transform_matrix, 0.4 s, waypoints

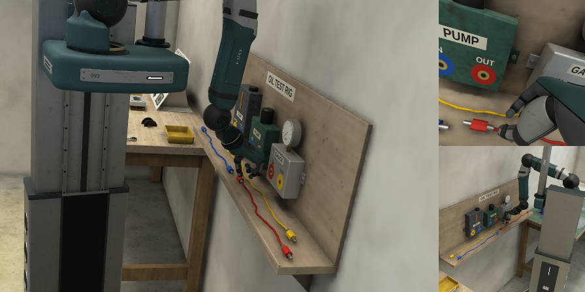R 35 463 46, -36 16 -92, 50 87 -4, 7, tips 15 31 124, 15 62 125, 6 44 74. Base. Camera 1174 -276 584, -83 46 -32, 44 89 13
matrix: -0.789 0.497 -0.361 0.035 0.471 0.867 0.164 0.463 0.395 -0.040 -0.918 0.046; gripper: 0.007; thumb: 0.015 0.031 0.124; index: 0.015 0.062 0.125; middle: 0.006 0.044 0.074
base: 0.000 0.000 0.000

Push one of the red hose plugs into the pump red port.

matrix: -0.806 0.462 -0.370 0.013 0.438 0.886 0.152 0.467 0.398 -0.040 -0.917 0.030; thumb: 0.015 0.032 0.125
